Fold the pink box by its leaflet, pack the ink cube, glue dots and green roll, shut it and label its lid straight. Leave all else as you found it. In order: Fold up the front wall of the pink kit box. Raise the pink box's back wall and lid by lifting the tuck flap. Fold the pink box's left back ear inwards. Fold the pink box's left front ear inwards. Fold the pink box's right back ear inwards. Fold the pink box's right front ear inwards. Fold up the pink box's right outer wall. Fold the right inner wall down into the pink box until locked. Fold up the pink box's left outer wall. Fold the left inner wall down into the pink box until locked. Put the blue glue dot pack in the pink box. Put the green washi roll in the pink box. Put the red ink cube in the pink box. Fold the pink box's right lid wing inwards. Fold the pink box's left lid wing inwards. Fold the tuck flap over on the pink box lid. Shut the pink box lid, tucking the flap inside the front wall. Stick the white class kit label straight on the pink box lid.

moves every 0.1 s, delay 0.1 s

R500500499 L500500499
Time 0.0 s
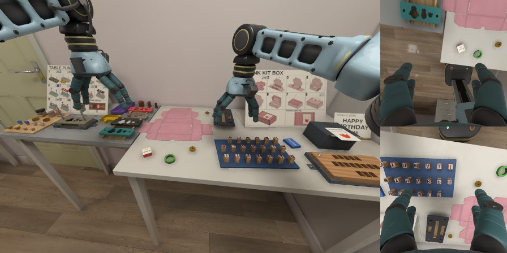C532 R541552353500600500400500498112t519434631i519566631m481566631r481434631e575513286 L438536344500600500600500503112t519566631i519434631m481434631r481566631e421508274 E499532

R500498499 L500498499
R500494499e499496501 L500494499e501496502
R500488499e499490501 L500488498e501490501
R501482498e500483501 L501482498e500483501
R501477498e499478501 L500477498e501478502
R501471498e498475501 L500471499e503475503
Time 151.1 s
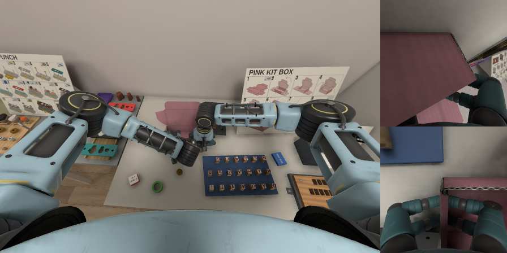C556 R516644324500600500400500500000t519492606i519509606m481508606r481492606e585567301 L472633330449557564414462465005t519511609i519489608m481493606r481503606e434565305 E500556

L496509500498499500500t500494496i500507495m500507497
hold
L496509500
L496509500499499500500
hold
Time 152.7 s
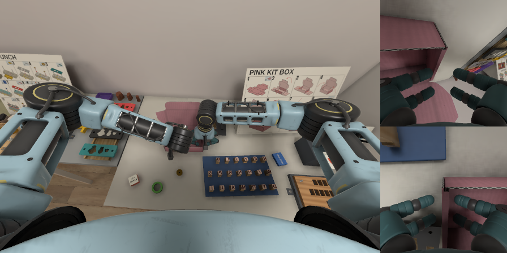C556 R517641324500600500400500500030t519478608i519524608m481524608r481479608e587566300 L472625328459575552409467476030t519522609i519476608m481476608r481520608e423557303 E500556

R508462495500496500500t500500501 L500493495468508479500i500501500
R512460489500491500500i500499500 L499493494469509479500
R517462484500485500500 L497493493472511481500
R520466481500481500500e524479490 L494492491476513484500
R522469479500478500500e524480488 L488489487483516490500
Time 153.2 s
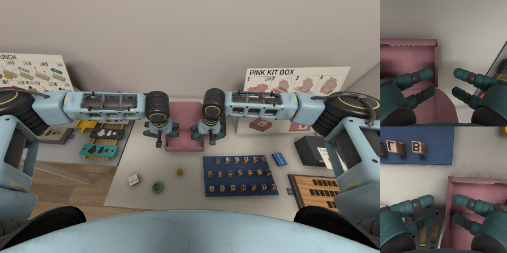C556 R521626322500600500400500492029t519478609i519523609m481523609r481478609e593559299 L472622325490598514401490499029t519523609i519477609m481478609r481522609e406555295 E500556

R522472479500479499500e523484487 L482487482490520495500
R516481484499484499500 L478485478496523498500
L478485478499523500500
L484489484500516500500
hold
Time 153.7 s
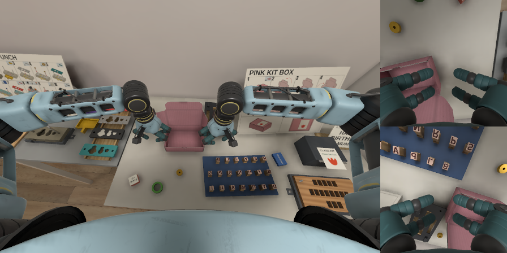C556 R528616315500600500406500467029t519478609i519522609m481523609r481478609e602554294 L465617318501600500404501528029t519523609i519477609m481478609r481522609e395553287 E500556

hold
L500500499
hold
hold
hold
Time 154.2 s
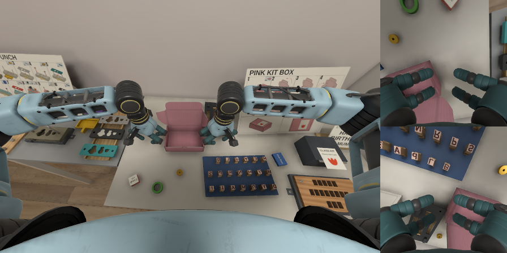C556 R528616315500600500406500466029t519478609i519522609m481523609r481478609e602554294 L463616316500600500406500535029t519523609i519477609m481478609r481522609e393553285 E500556

R500499499
R499499499 L500499498
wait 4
Rt500498503i500502503m500501503r500498503
Rt500489512i500511513m500510513r500489513
Rt500475520i500527521m500526521r500473521
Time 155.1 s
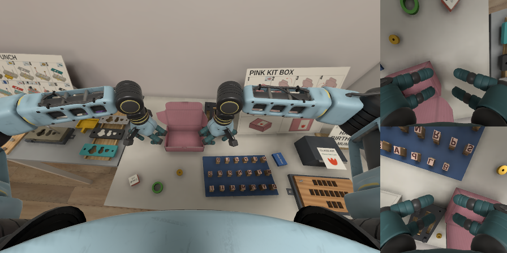C556 R528616315500600500406500466029t519477610i519523609m481523609r481478609e601554295 L463616315500600500406500535029t519523609i519477609m481478609r481522609e393553285 E500556

Rt500463518i500535519m500535519r500464519
Rt500468510i500532511m500533511r500467511
Ri500518504m500519504r500481504
Ri500511500m500511500r500489500
hold
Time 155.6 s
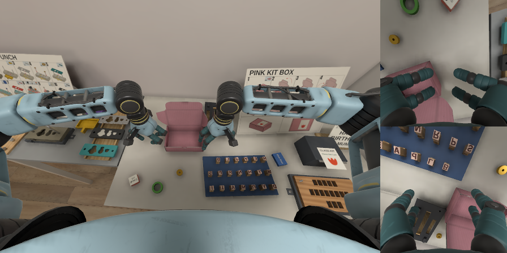C556 R528616315500600500406500466109t519436632i519561632m481561631r481438632e601554295 L463616315500600500406500535029t519523609i519477609m481478609r481522609e393553285 E500556

hold
Lt500502503i500499503m500498503r500502503
Lt500511513i500490513m500489513r500511513
Lt500525520i500474521m500473521r500527521
Lt500537518i500465519m500465519r500535519
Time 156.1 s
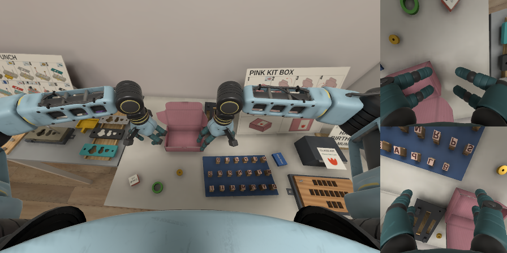C556 R528616315500600500406500466112t519434631i519566631m481566631r481433631e601554295 L463616315500600500406500535041t519529617i519472616m481472616r481528616e393553285 E500556

Lt500531510i500468511m500468511r500533511
Li500481504m500481504r500519504
Lt500507500i500489500m500489500r500511500
hold
hold
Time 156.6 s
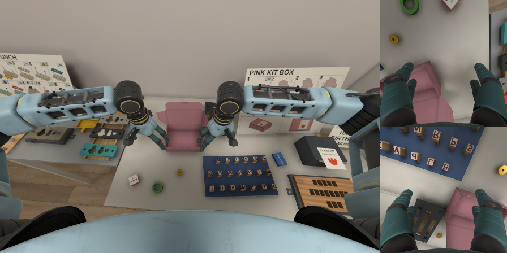C556 R528616315500600500406500466112t519434631i519566631m481566631r481433631e601554295 L463616315500600500406500535112t519565631i519436632m481436631r481564631e393553285 E500556

R528500501500502500500t500511500i500488500m500488500r500512500 L503501491500510500500t500488500i500511500m500512500r500488500
R556500503500503500500 L505501483500520500500
R579500505500505500500t500510499i500489499m500488500r500511499 L507502476500527500500i500511500m500512500r500488500
R585500504501505500500t500509499i500490499m500489499r500510499 L508501474500529501500t500490499i500510499m500511499r500490499
R585501505500505500500t500510500i500489500m500488500r500511500 L508502474500529501500t500490500i500510500m500511500r500489500e501497502
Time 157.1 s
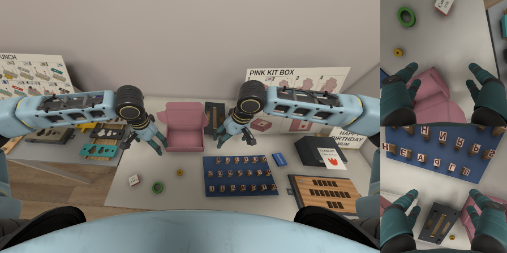C556 R546616316500600500405499470092t519446631i519554631m481554631r481445631e612553285 L465616310500600500416500554092t519554632i519446632m481447631r481553631e393553284 E500556

R585501505500505499500t500512500i500488500m500488500r500512500e534494442 L507502475500529500500t500489500i500511500m500511500r500489500
R585501506500505499500t500511500i500488500m500489500r500512500 L506502475500529500500t500489500i500511500m500512500r500488500
R585500506500505499500i500489500m500488500r500512500 L506502475500529500500t500489500i500511500m500512500r500488500
R585500505500504499500t500503500i500497500m500496500r500504500 L506502475499529500500t500490500i500511500m500510500r500490500
R580500505500504499500t500509499i500488499m500488499r500512499 L506502476499527500500t500495500i500504500m500505500r500495500
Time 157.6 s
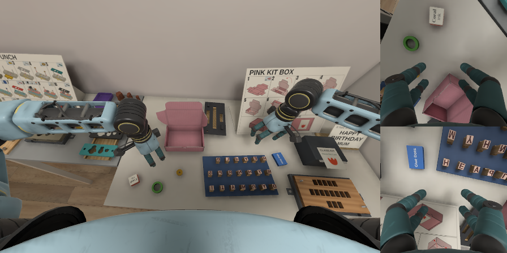C556 R582616319499600500403499477061t519461631i519539631m481537631r481462631e627551260 L467617300500600501446499584059t519537631i519461631m481463631r481537631e393552285 E500556

R557500503t500501500i500500499m500501500r500499500 L504501483499519500500t500497500i500505500m500503500r500497500
R530500501i500501500r500499500 L502501491500510500500t500497499i500504499m500505499r500495499
Lt500493498i500510498m500510498r500490498
Rm500503500 L499500499t500500499i500501500m500501500r500499500
Lt500502500i500499500m500497500r500502500
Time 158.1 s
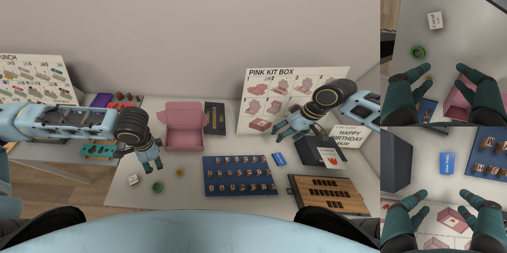C556 R600617321499600500402499479059t519463631i519537631m481537631r481463631e629551251 L469617295500600500466500594042t519529630i519470631m481472630r481528630e394553286 E500556

Rr500499500 Lm500495501
hold
B499500500
B490501500
B475502500
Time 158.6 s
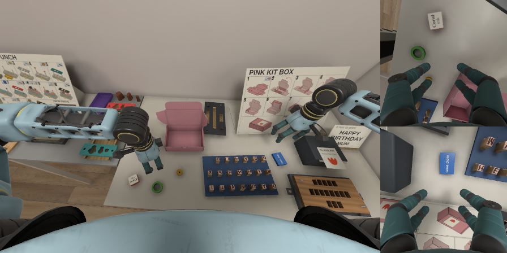C556 R600617320500600500402500479059t519462631i519538631m481537631r481462631e629551250 L469617295500600500466500594048t519532631i519468631m481468631r481532631e394553286 E500556

B462502500
B459502500
B468502499
B484501499
hold
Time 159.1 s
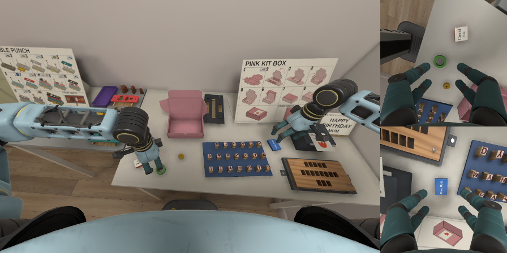C555 R600616322500600501402500479059t519462631i519538631m481537631r481462631e629551255 L469617296500600501466499594048t519532631i519468631m481468631r481532631e394553290 E500556

hold
hold
hold
hold
hold
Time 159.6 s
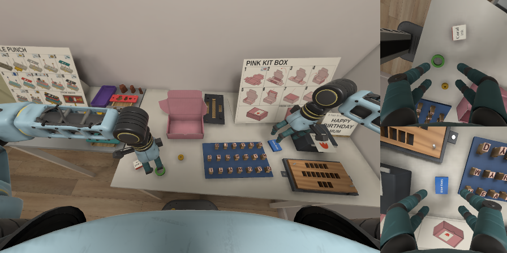C556 R600617320500600500402500479059t519462631i519538631m481537631r481462631e629551250 L469617294500600500465500594048t519532631i519468631m481468631r481532631e394553286 E500556

hold
hold
hold
hold
hold
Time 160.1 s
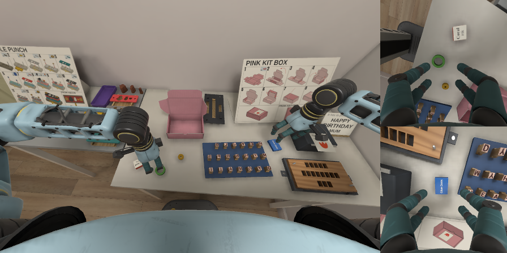C556 R600617320500600500402500479059t519462631i519538631m481537631r481462631e629551250 L469617295500600500465500594048t519532631i519468631m481468631r481532631e394553286 E500556

hold
R502514499500501500500
R504529498500502500500
R505540497
R504541497500502500500
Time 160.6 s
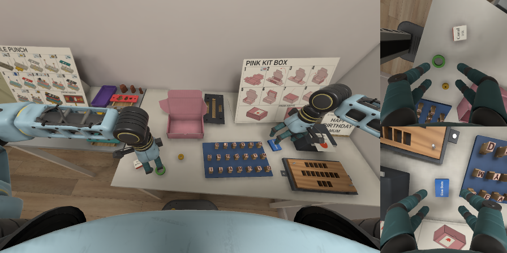C556 R601622320500600499402499481059t519462631i519538631m481537631r481462631e629552251 L469617295500600500465500594048t519532631i519468631m481468631r481532631e394553286 E500556

R502534498
R501526498
R500520499
R499517498
R499511499
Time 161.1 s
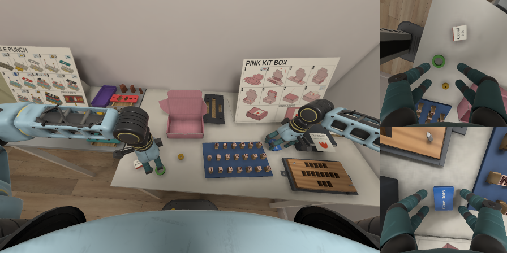C556 R602636320499600499402499482059t519462631i519538631m481537631r481462631e628554253 L469617295500600500465500594048t519532631i519468631m481468631r481532631e394553286 E500556

hold
hold
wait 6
Rt500512500i500488500m500488500r500512500
R499499500
Rt500512500i500488500m500488500r500512500
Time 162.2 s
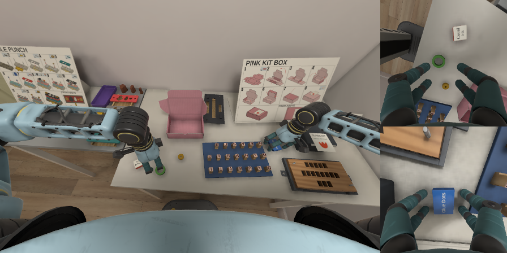C556 R601638320499600499402499482056t519464631i519536631m481536631r481464631e628555254 L469617295500600500465500594048t519532631i519468631m481468631r481532631e394553286 E500556

Rt500503499i500495499m500495499r500505499
Rt500506499i500490498m500491498r500509498
Rt500509497i500486496m500486496r500514496
R499489499m500487497r500513497
R500470499
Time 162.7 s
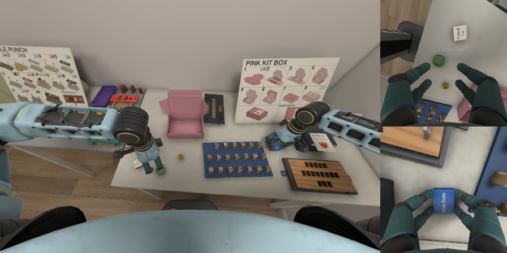C556 R601638320499600499402499482035t519475631i519526631m481526631r481474631e628555254 L469617295500600500465500594048t519532631i519468631m481468631r481532631e394553286 E500556

R496453499
R489443500500501500500
R471450502500502500500
R448465505500503500500
R428482508500503500500e489499543
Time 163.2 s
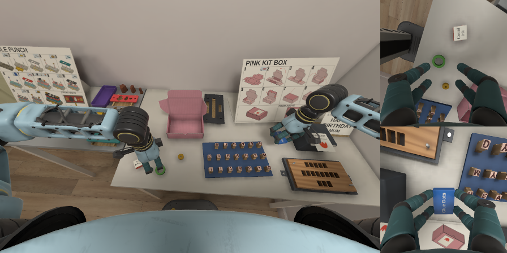C556 R596619321499600500401499484035t519475630i519526631m481526631r481475631e629552252 L469617295500600500465500594048t519532631i519468631m481468631r481532631e394553286 E500556

R416493509500503500500
R413498509500503500500
R412501508500504500500
R412501507500504501500
R412501508500504501500e451505562
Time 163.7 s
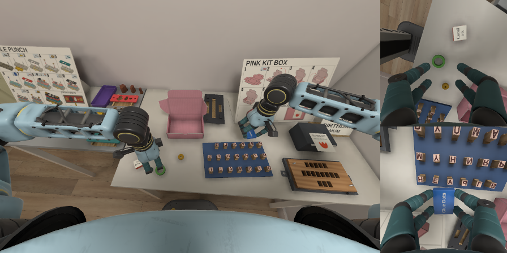C556 R562617325501600500401501489035t519475630i519526631m481526631r481475631e621553273 L469617295500600500465500594048t519532631i519468631m481468631r481532631e394553286 E500556

R412501510500504501500e445503558
R412501513500504501500e437503554
R413502517500504501500e429506548
R414502520501504501500e425507540
R415502524501504501500e421504532
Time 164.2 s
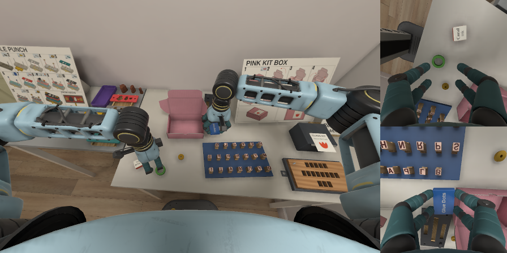C556 R525617330501600499400501494035t519475630i519526631m481526631r481475631e597555297 L469617295500600500465500594048t519532631i519468631m481468631r481532631e394553286 E500556

R416503527501504501500
R432502523
R458501514
hold
R497500501
